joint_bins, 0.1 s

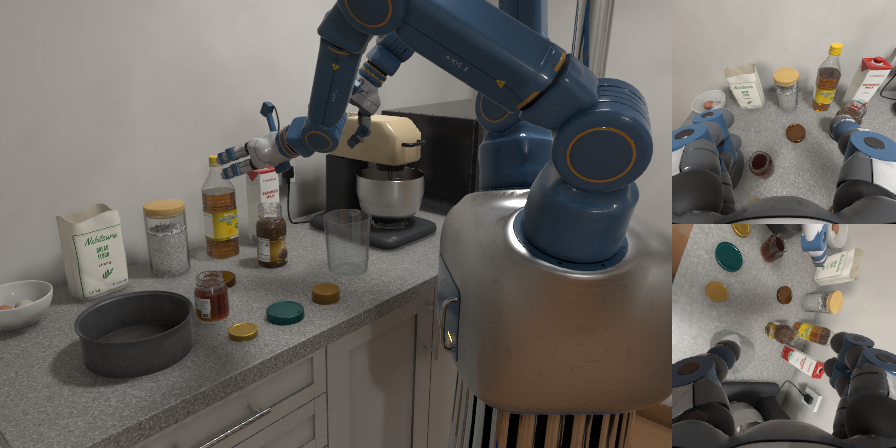R joints 54 -12 21 139 42 13 -58, 368 -347 385, 61 -1 -79, 75 -32 58, 84, tips 0 -54 117, 15 53 118, -15 53 118. L joints -21 57 17 105 14 -37 48, 542 -222 330, 71 -59 -39, -64 -77 -1, 90, tips 0 56 118, 15 -57 119, -15 -57 119. Torso joints 415. Camera 366 884 551, 0 -95 -31, -100 0 -1

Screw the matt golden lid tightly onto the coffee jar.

149 132 156 123 85 134 144 202 128 128 128 128 128 128 128 128 128 127 138 128 112 125 135 127 226 128 130 127 128 127 128 128 127 128 128
